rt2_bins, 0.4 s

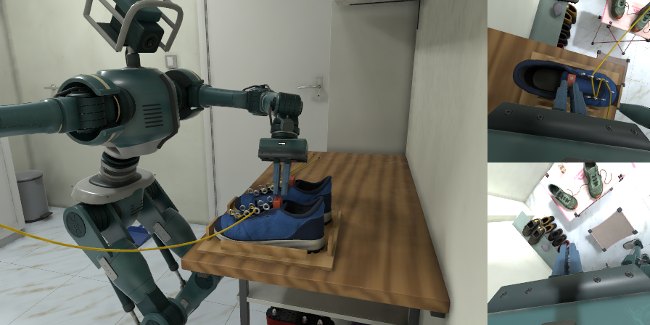R 283 -688 274, 11 -23 -97, -91 37 -20, 4. L 537 -149 138, 7 -47 -88, -99 -12 -1, 7. Base. Camera 795 -931 435, -39 88 -27, 92 40 -3

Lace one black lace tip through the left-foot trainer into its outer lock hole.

0 162 194 114 149 111 154 254 127 131 142 128 128 128 212 128 128 128
